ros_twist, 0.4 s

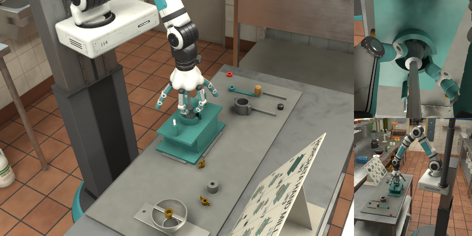R 495 6 147, 1 1 -100, 83 -56 0, 35, tips 0 -25 146, 96 -31 142, 15 22 146, -15 20 146, -96 -32 142. Base. Camera 1179 -685 883, -57 53 -63, 72 69 -8

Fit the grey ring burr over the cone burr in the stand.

twist: {linear: {x: 0.000, y: 0.000, z: 0.054}, angular: {x: 0.00, y: 0.00, z: 0.00}}
gripper: {position: 0.071}
thumb: {thumb_x: 0.000, thumb_y: -0.034, thumb_z: 0.001}
index: {index_x: 0.019, index_y: -0.008, index_z: -0.017}
middle: {middle_x: 0.020, middle_y: 0.028, middle_z: 0.001}
ring: {ring_x: -0.019, ring_y: 0.026, ring_z: 0.001}
little: {little_x: -0.023, little_y: -0.007, little_z: -0.018}
cmd_vel: {linear: {x: 0.000, y: 0.000}, angular: {z: 0.000}}
